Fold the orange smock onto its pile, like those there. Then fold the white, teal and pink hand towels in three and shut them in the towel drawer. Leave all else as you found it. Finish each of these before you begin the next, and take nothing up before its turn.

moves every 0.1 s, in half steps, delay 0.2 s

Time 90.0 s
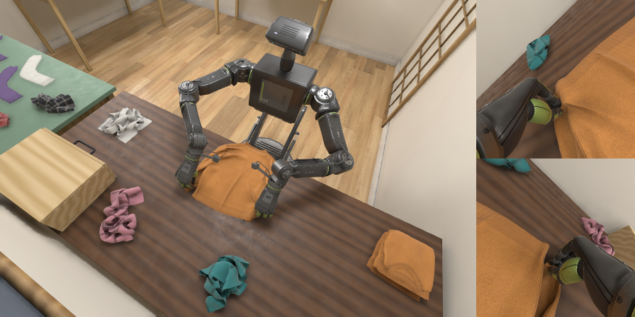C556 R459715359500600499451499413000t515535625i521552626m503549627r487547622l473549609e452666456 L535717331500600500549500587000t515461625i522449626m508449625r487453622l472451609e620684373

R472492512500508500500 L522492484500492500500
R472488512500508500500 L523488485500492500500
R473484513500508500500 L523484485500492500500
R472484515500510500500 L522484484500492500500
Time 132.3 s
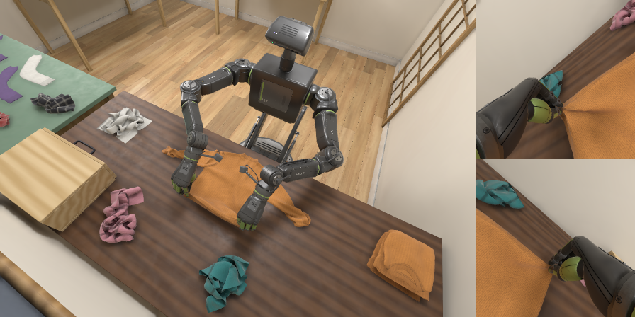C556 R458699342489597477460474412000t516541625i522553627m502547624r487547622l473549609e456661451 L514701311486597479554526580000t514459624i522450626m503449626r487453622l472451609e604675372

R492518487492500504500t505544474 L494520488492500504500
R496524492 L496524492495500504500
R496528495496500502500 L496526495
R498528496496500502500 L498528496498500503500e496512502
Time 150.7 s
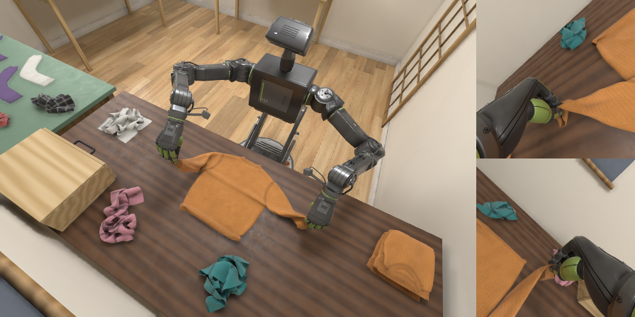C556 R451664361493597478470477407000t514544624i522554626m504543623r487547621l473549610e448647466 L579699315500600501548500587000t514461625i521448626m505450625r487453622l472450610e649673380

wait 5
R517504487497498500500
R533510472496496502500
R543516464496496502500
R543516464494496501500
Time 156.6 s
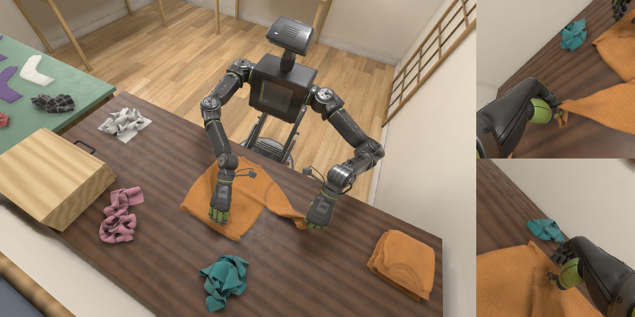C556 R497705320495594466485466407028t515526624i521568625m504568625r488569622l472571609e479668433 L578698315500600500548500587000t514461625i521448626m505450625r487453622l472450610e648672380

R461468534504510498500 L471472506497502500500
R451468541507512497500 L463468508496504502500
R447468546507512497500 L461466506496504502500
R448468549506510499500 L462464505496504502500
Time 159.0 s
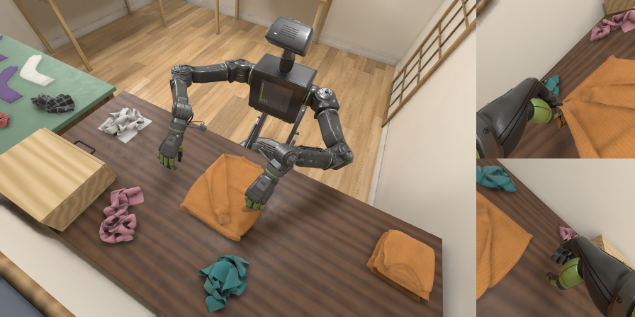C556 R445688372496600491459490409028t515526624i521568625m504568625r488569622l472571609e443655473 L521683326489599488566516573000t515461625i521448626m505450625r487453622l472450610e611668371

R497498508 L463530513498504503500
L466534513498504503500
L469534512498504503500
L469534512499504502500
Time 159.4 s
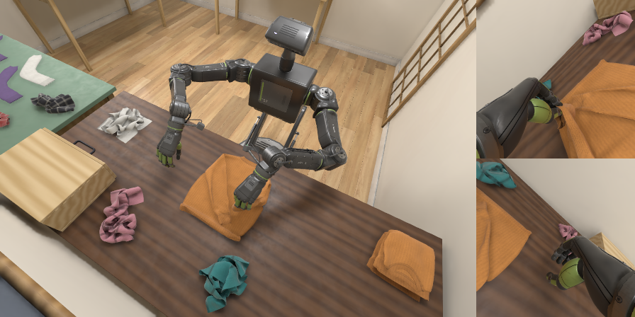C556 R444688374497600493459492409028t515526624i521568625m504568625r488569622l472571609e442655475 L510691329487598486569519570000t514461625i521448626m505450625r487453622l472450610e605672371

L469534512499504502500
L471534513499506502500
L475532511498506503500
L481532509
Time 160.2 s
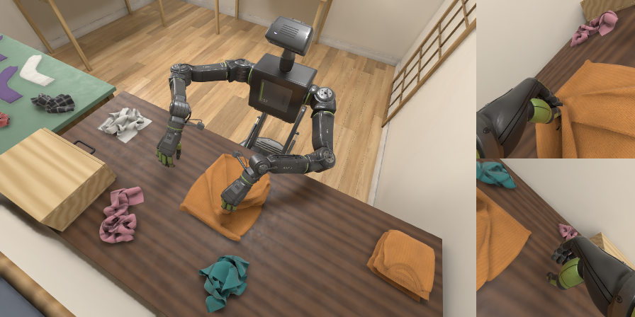C556 R444688374496600493459492409028t515526624i521568625m504568625r488569622l472571609e443655475 L500705333484598485572521566000t515461625i521447626m505450625r487453622l472450610e599679373

L495526504
L498516503
Le498496499
hold
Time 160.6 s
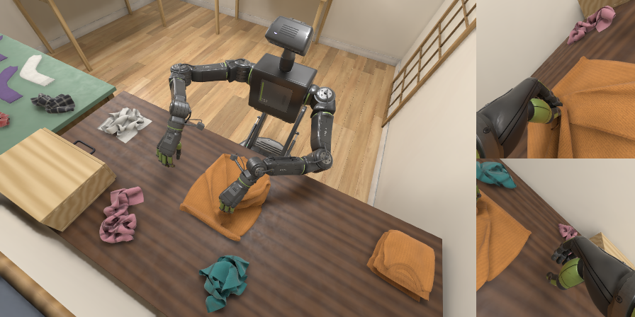C556 R444688374496600493459492409028t515526624i521568625m504568625r488569622l472571609e443655475 L498711334484598485572521566000t515461625i521447626m505450625r487453622l472450610e597682374

hold
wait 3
R504498501 L503498500
hold
L504498501
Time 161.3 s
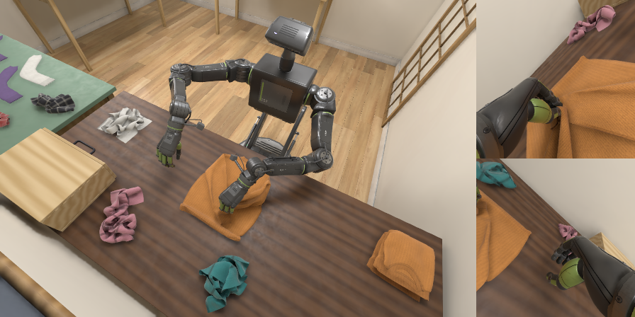C556 R444688374496600493459492409028t515526624i521568625m504568625r488569622l472571609e443655475 L498711334484598485572521566000t515461625i521447626m505450625r487453622l472450610e597682374

hold
R503496500
hold
hold
hold
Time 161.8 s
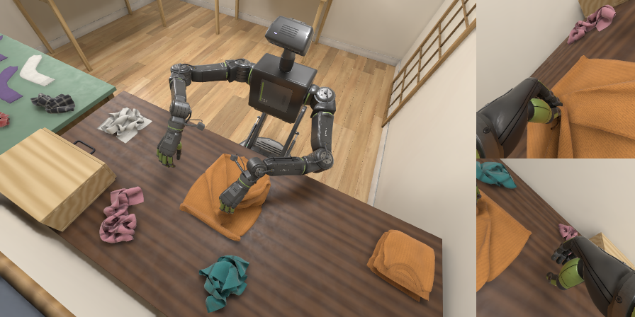C556 R444688374496600493459492409028t515526624i521568625m504568625r488569622l472571609e443655475 L498711333484598485572521566000t515461625i521447626m505450625r487453622l472450610e598682374

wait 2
L500498500t507457474
L498498499501500498500t505469484i498518492m500504497r499495500l499495500
L498500499t502494496i499499498m499491500r500489500l498484501
Lt500513500i500485500m499481501r499480500l499477500
Lt501517500i500483499m500482501r500485500l501483500
L502498501t501520500i500483498m500485500r501491499l502492499
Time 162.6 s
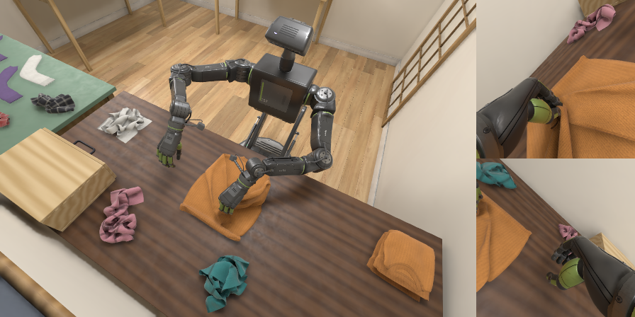C556 R444688374496600493459492409028t515526624i521568625m504568625r488569622l472571609e443655475 L498712333485598486572520566000t514460624i521445626m504446624r487446622l471441610e597682374

Lt500509500i500493499m500495500r501494500l502498499
Lt500502500i500499500m500499500
hold
Lt500493500i500499501r500502500l500502500
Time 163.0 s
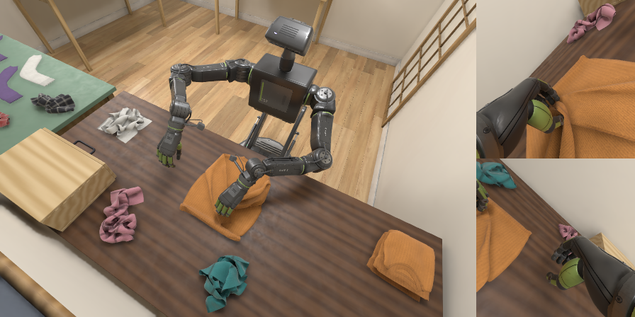C556 R444688374496600493459492409028t515526624i521568625m504568625r488569622l472571609e443655475 L498712333485598486572520566034t515478624i521429624m504429625r488433621l472429610e597682374

Lt500489498i500501499m500502499l500503500
Lt501487497i500503499m500503499r500504500l500503500
Lt500493498l500503500
Lt500499500i499500500m500501500
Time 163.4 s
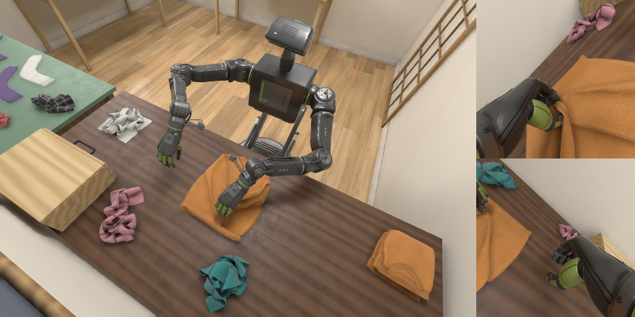C556 R444688374496600493459492409028t515526624i521568625m504568625r488569622l472571609e443655475 L498712333485598486572520566025t515470623i521430625m504431625r488433622l473431609e597682374

L502492501t499504502i500498501r500501500
L503480500
L504470501t500503501r500501500l500501500
L504466501500498500500r500502500
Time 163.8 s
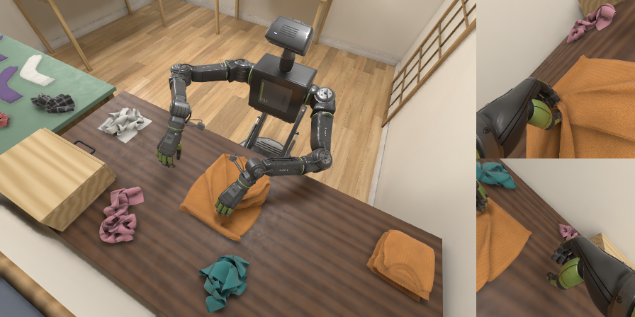C556 R444688374496600493459492409028t515526624i521568625m504568625r488569622l472571609e443655475 L498711333485598486572520566021t515468623i521431625m504433625r488435622l473433609e596681374

L507466500t500507501i500501500m500498501r500495500l500495500
L512466501
L517470500
Lt500502500
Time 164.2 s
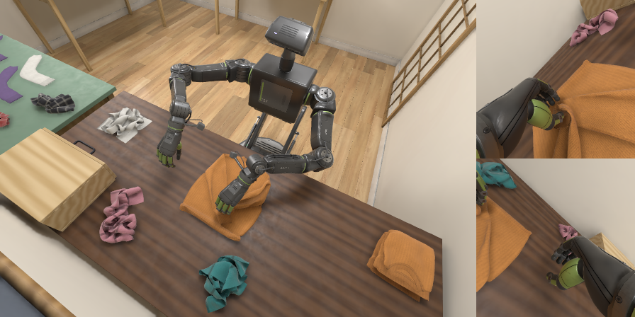C556 R444688374496600493459492409028t515526624i521568625m504568625r488569622l472571609e443655475 L498705333485598486572520567024t515470624i521430625m504432625r488435622l473433609e596678373

hold
hold
L506500499504488498500t500502500i500498500m500498500r500498500l500498500
L511500495507474497500
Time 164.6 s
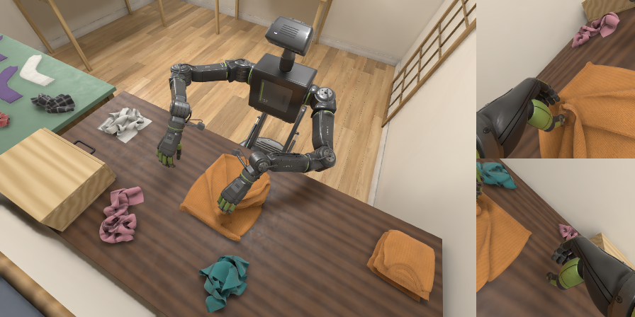C556 R444688374496600493459492409028t515526624i521568625m504568625r488569622l472571609e443655475 L500702333485598486571520567030t515475625i521431625m504431626r488430622l473428609e598677373

L512500494508470496500
L513502495506470495500
L512502497506470495500
L511502495508470496500
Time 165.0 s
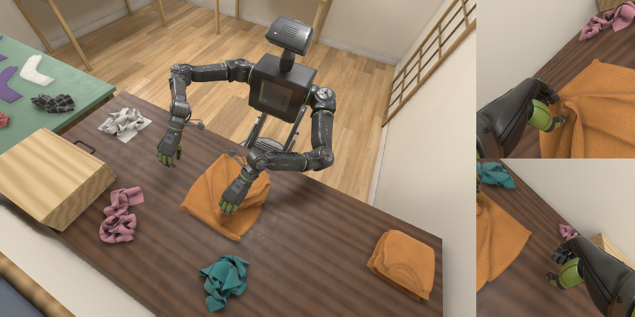C556 R444688374496600493459492409028t515526624i521568625m504568625r488569622l472571609e443655475 L502702332490599489559515579033t515477625i521429625m504429626r488428622l473426609e594676373

L512502494508470496500
L512502494508470496500
L512504494508470496500
L510506497508472496500
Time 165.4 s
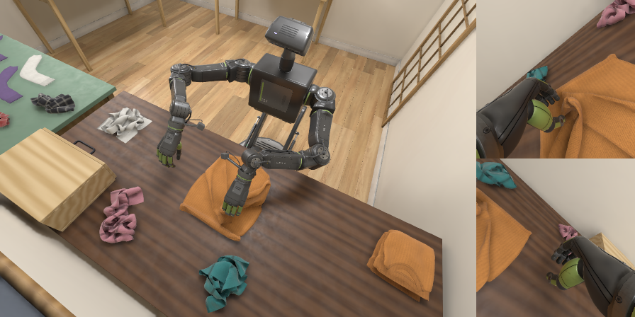C556 R444688374496600493459492409028t515526624i521568625m504568625r488569622l472571609e443655475 L504703331495600492542509590033t515477625i521429625m504429626r488428622l473426609e591675374

L508512499505482496500
L506518499
L504522501
L503522500
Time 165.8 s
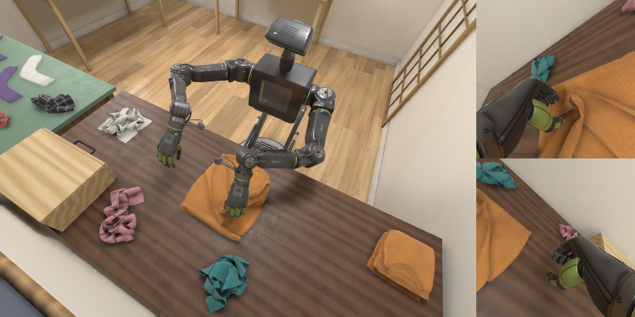C556 R444688374496600493459492409028t515526624i521568625m504568625r488569622l472571609e443655475 L506706330499600497524503597033t515477625i521429625m504429626r488428622l473426609e586675376

L503522500
L502522501
L502514501
hold
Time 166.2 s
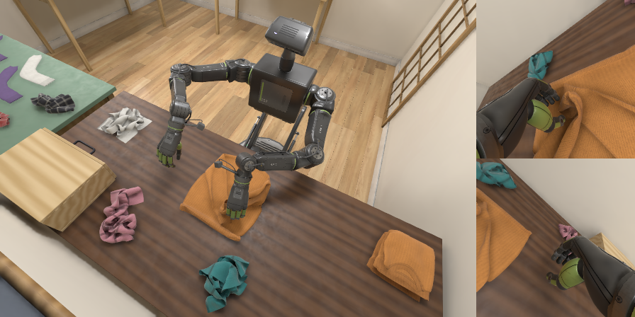C556 R444688374496600493459492409028t515526624i521568625m504568625r488569622l472571609e443655475 L506711330499600497524503597033t515477625i521429625m504429626r488428622l473426609e586678376

hold
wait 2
Lt500494500i500505500m500506500r500505500l500505500
hold
Lt500494500i500505500m500506500r500505500l500505500
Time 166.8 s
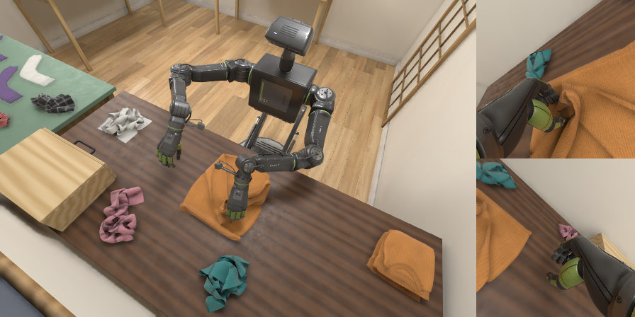C556 R444688374496600493459492409028t515526624i521568625m504568625r488569622l472571609e443655475 L506712330499600497525503597032t515476625i521430625m504430626r488429622l473427609e586678376

Lt500495500i500505500m500506500r500505500l500505500
Lt500495500i500505500m500506500r500505500l500505500
Li500505500m500506500r500505500l500505500
Lt500495500i500505500m500506500r500505500l500505500
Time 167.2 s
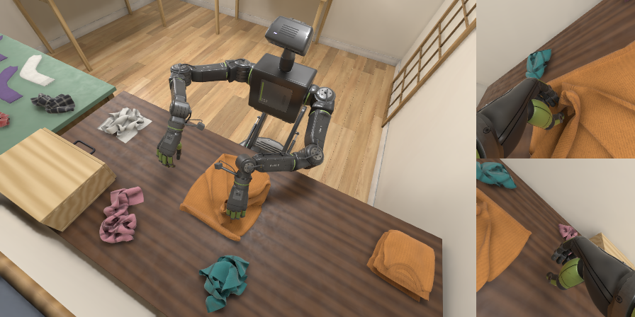C556 R444688374496600493459492409028t515526624i521568625m504568625r488569622l472571609e443655475 L506712330499600497525503597017t515469625i521436626m504438626r488436622l472434609e586678376

Lt500495500i500505500m500506500r500505500l500505500
Lt500495500i500506500m500506500r500505500l500505500
Lt500495500i500506500m500506500r500506500l500505500
Lt500495500i500506500m500506500r500506500l500505500
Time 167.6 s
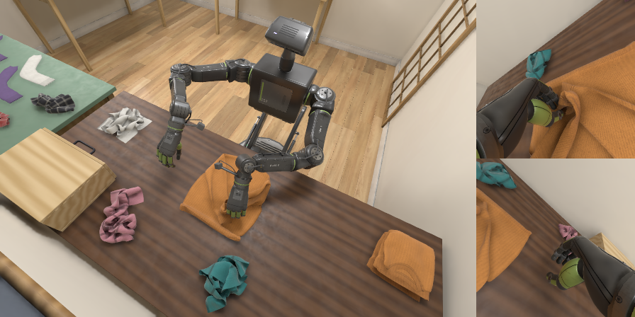C556 R444688374496600493459492409028t515526624i521568625m504568625r488569622l472571609e443655475 L506712330499600497525503597005t515464625i521442626m504445626r488442622l472440609e587678376

Lt500495500i500506500m500506500r500506500l500505500
Lt500493499i500506499m500505499r500506500l500506500
Lt500493499i500507498r500506500l500506500
Lt500492499
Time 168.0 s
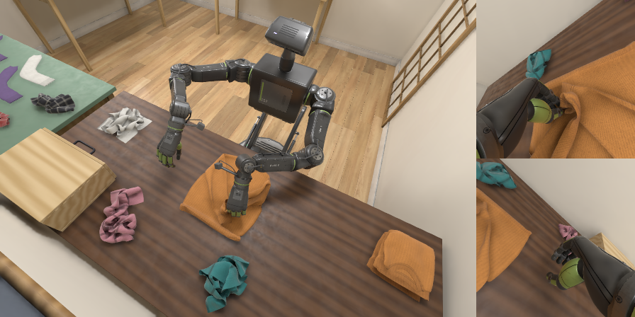C556 R444688374496600493459492409028t515526624i521568625m504568625r488569622l472571609e443655475 L506712330499600497525503597000t515461625i521446626m504451626r488448622l472445609e587678376

Lt501489496i499508497m500503498
Lt503472487i497517493m501507496
Lt506459476i496525488m501511494
Lt507457473i497528486m502511493
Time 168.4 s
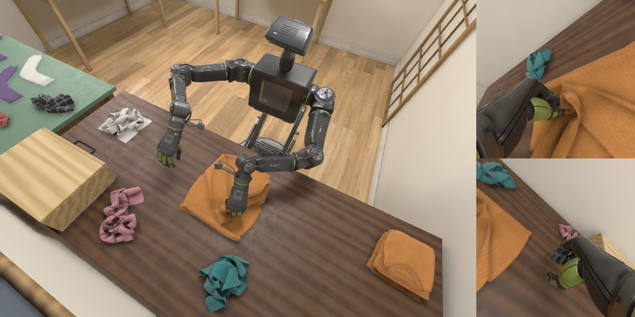C556 R444688374496600493459492409028t515526624i521568625m504568625r488569622l472571609e443655475 L506712330499600497525503597000t514459625i521447626m504454625r488453622l472451609e586678376

hold
hold
Lt507461476
Lm502509495
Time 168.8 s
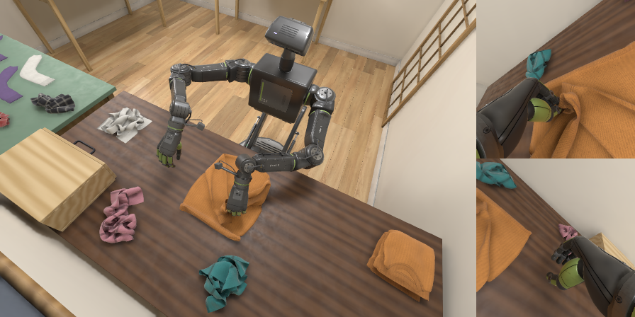C556 R444688374496600493459492409028t515526624i521568625m504568625r488569622l472571609e443655475 L506712330499600497525503597000t514454623i523446627m503456624r488453622l472451609e586678376

hold
hold
hold
Li495529486
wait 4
L501484498497506500500e505486496
L499470494494514501500
L499464494495516504500
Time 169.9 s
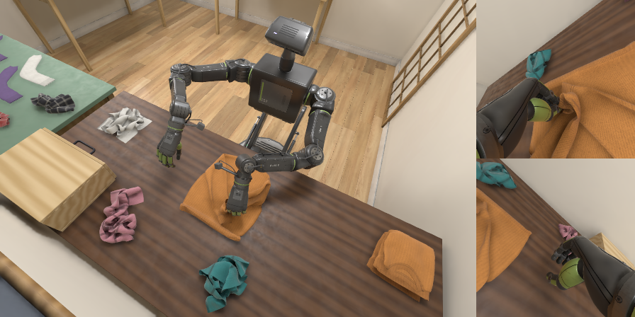C556 R444688374496600493459492409028t515526624i521568625m504568625r488569622l472571609e443655475 L506711330499600496526504596000t514454623i523445627m504456624r488453622l472451609e587677376

L499466494495516504500
L495468494493516503500
L493470493493516503500
L489476495494520505500
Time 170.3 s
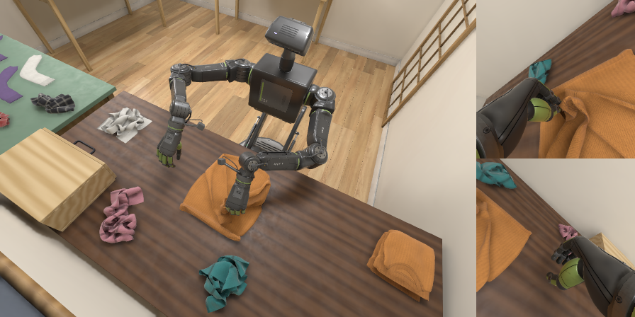C556 R444688374496600493459492409028t515526624i521568625m504568625r488569622l472571609e443655475 L505705328497600492536508593000t514454623i523445627m504456624r488453622l472451609e589675375

L483482496494526505500
L478488496493528507500
L475488494493528507500
L475490494491528506500
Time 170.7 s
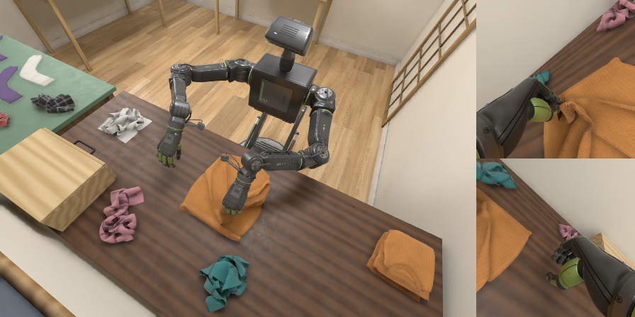C556 R444688374496600493459492409028t515526624i521568625m504568625r488569622l472571609e443655475 L502701326492599488551514585000t514454623i523446627m504456624r488453622l472451609e590673374

L473490496491530506500
L475492497493530507500
L477494498493528507500
L478500504494526508500
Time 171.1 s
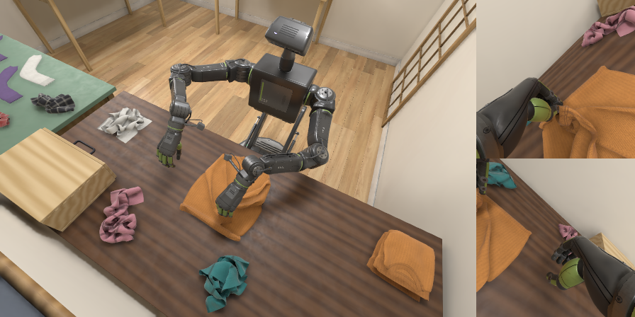C556 R444688374496600493459492409028t515526624i521568625m504568625r488569622l472571609e443655475 L495699325485598485567521571000t514454623i523446627m504456624r488453622l472451609e590674374

L479506509494524508500
L479510512494522508500
L479512512496522509500
L479514512496524509500
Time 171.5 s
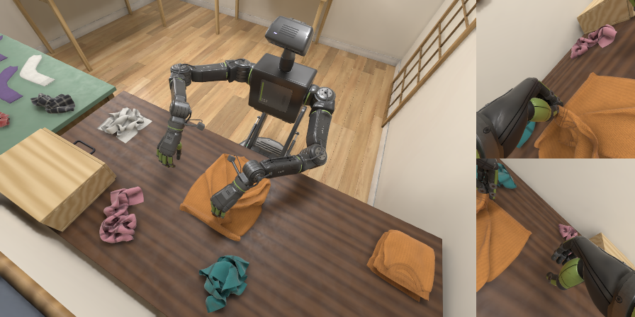C556 R444688374496600493459492409028t515526624i521568625m504568625r488569622l472571609e443655475 L489700326476596484579529554000t514453623i523446627m504456624r488453622l472451609e589677375

L481514513496524509500
L482514512496522509500
L485514511494520508500
L487518511497514505500
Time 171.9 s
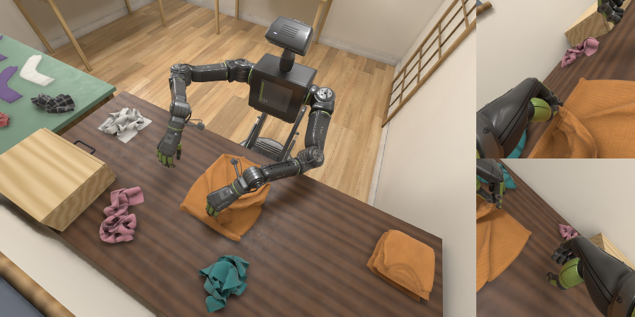C556 R444688374496600493459492409028t515526624i521568625m504568625r488569622l472571609e443655475 L484703328469594486585534540000t514453623i523446627m504455624r488453622l472451609e588680376

L490518510499508502500
L493518510
L496520509500504500500
L497522508
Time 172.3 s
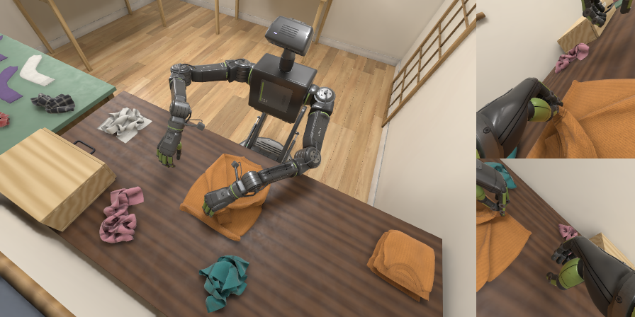C556 R444688374496600493459492409028t515526624i521568625m504568625r488569622l472571609e443655475 L481707330465593487587538532000t513453623i523447627m504455624r488453622l472451609e586683377

L497520508502502501500
L498510506
hold
hold
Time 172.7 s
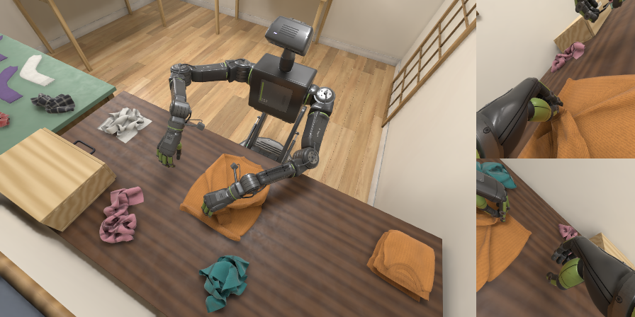C556 R444688374496600493459492409028t515526624i521568625m504568625r488569622l472571609e443655475 L480712332465593488588537530000t513453623i523447627m504455624r488453622l472451609e585685378

hold
L502498501498502499500t507468481i496524489m501506496r500498500l500498500
L500498500500502497500t503491494i497506497m500493500r500492500l498490501
L497498500t502517501i498487500m499477502r499477500l499479501
L497498500t502527502i499480499m499472502r498475500l500478500
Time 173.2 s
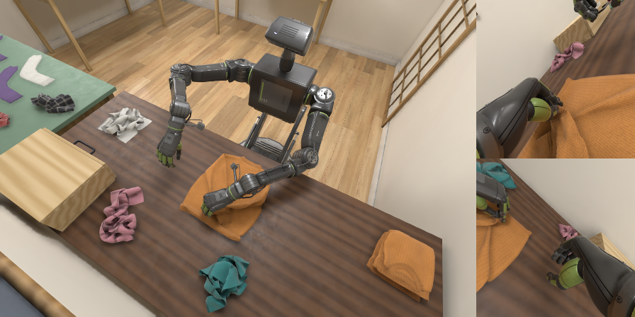C556 R444688374496600493459492409028t515526624i521568625m504568625r488569622l472571609e443655475 L479713332465593488588537529000t513453623i522446627m503454624r488451622l472448610e584685379

L500498500500500497500t503533503i499479498m501477502r500481500
L500496500t501520501i500486499m502488500r501491499l501492499
L497498500t500507499i500496499l501495499
L497498500501500498500t499500500i500501500
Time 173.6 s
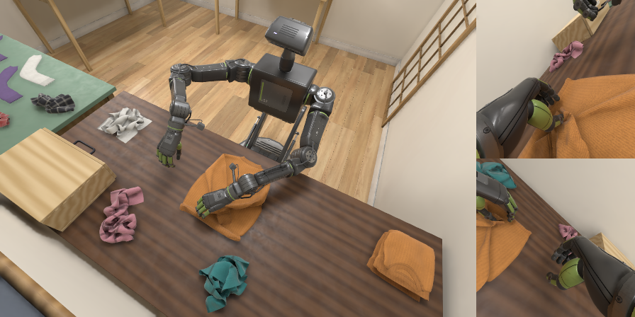C556 R444688374496600493459492409028t515526624i521568625m504568625r488569622l472571609e443655475 L479713331467594488589535529041t516481625i521425625m503427626r487427622l472426610e582684379

Lt499498500r500499500
hold
Lt500499500
hold
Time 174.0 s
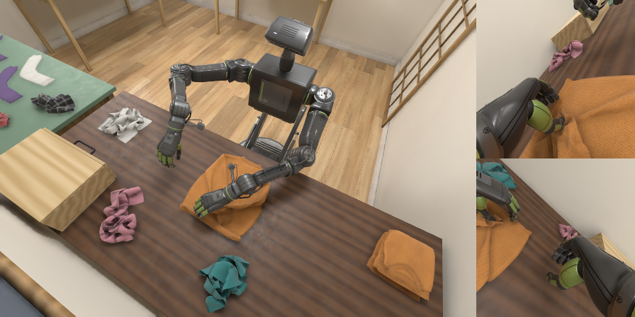C556 R444688374496600493459492409028t515526624i521568625m504568625r488569622l472571609e443655475 L478713331468594489589534530040t515481624i521426625m504425626r488425621l472423609e581683380

hold
R505498503t500494500i500506500m500506500r500506500l500506500 L504486501
R508498506 L504474501
R511496505 L503466500e501478496
R511496505501500498500 L504468501500498500500
R514496508t500499500 L512468501
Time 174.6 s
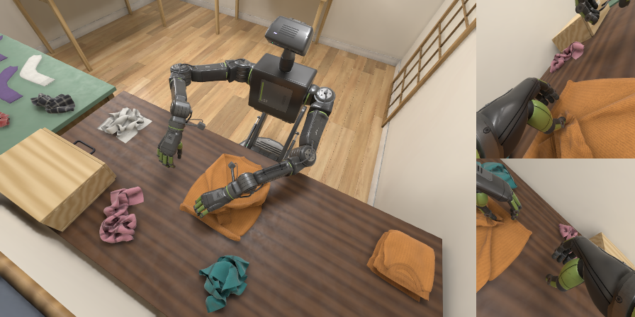C556 R445688375496600493459492409038t515521624i521574625m504573625r488574622l472576609e442655475 L478710331468594489589534530040t515481624i521426625m504425626r488425621l472423609e581682379

R519498511 L521468508
R530498517503498500500 L540466516503494495500
R541496522507494497500 L560466526507488487500
R550496526507494497500 L576466532506486485500
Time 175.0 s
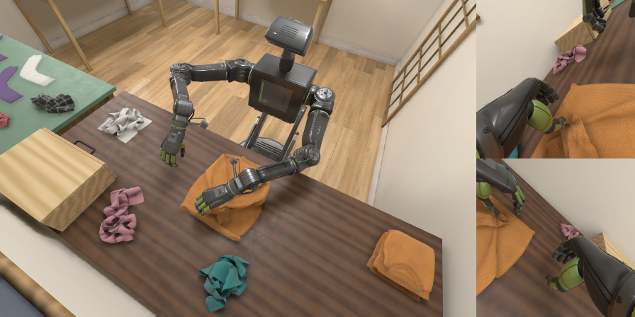C556 R449688377498600494459493409040t515520624i521574625m504574625r488575622l472577609e442655476 L482702333469595489589532532040t515481624i521426625m504425626r488425621l472423609e586679376

R552498530507494497500 L582466534506488485500
R554498531507494497500 L583466535508488486500
R555496530507494497500 L583466535509486484500
R555498530507494497500 L585470536507486483500
